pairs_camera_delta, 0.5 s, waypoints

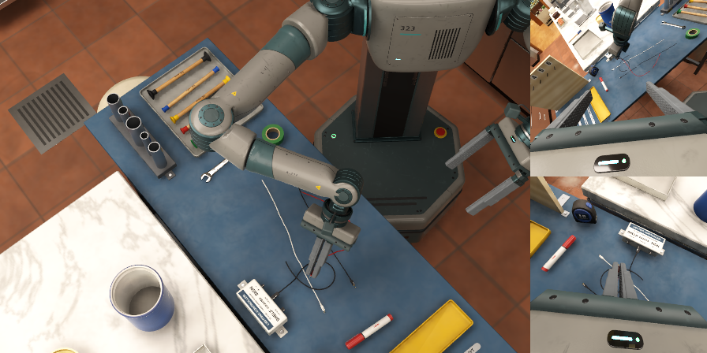R 118 230 1660, -24 79 56, -85 -45 27, 5. L 436 20 1497, -64 58 49, -13 -72 68, 128. Camera 1693, -6 -43 -90

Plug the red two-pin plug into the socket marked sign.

R: position x=-88 y=+12 z=+55 rotation rx=+1.2 ry=+8.1 rz=+17.1 grip=-5 | L: position x=+0 y=+0 z=+0 rotation rx=-0.1 ry=+0.0 rz=+0.0
